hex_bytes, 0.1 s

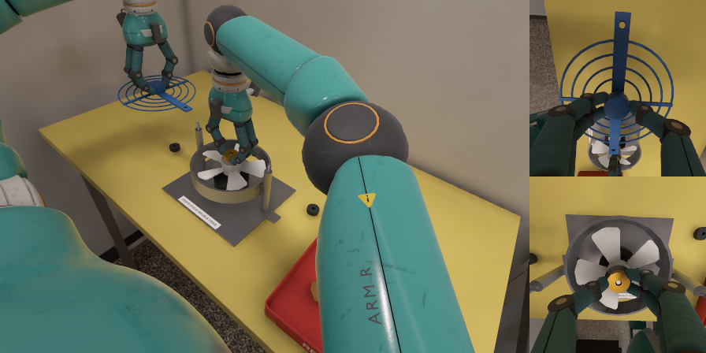R -47 377 477, 0 100 0, 82 0 -57, 21, tips 0 -20 146, 12 18 146, -12 19 147. L -225 306 622, 1 100 0, 64 -1 77, 26, tips 0 22 145, 12 -20 146, -12 -21 146. Base. Camera 488, 4 68 73, 100 -7 0

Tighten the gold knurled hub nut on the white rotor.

8008008007F8808707CF78007F280280081D80380081D803800800800800800800E8E800800800800800800800800800800800800
